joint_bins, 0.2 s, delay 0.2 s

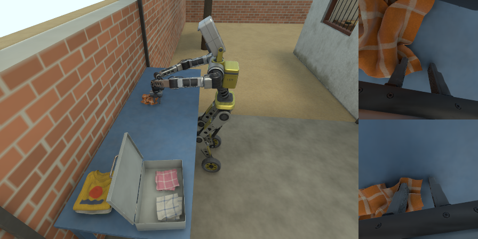R joints 72 3 -82 39 -107 80 123, 572 -66 13, 0 0 -100, -100 -7 0, 40. L joints 83 4 -113 47 101 -68 -44, 557 61 13, 0 0 -100, -100 -7 0, 40. Torso joints 396. Base. Camera 76 1432 1013, 15 -75 -65, -98 -18 -1

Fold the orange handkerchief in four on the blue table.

128 128 128 128 128 128 128 0 128 128 128 128 128 128 128 0 128 128 128 128
